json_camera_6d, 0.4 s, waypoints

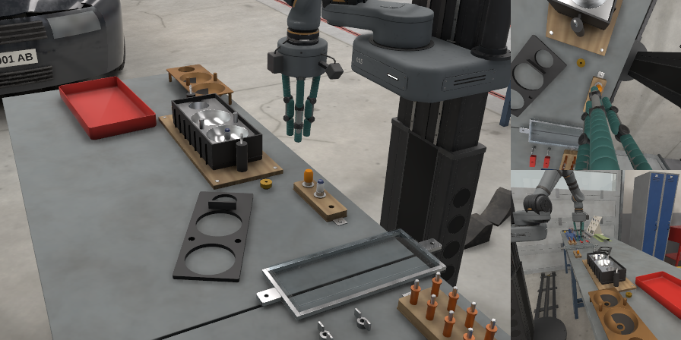R 93 -83 1228, -1 88 48, 9 -48 87, 25. Base. Camera 667, 0 -88 -48
{"arm": {"position": [0.093, -0.083, 1.228], "rotation": [-0.996, -0.050, 0.076, 0.091, -0.477, 0.874], "gripper": 0.025}, "base": [0.000, 0.000, 0.000]}

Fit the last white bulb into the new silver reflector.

{"arm": {"position": [0.140, -0.022, 1.206], "rotation": [-0.996, -0.043, 0.078, 0.089, -0.472, 0.877], "gripper": 0.025}, "base": [0.000, 0.000, 0.000]}
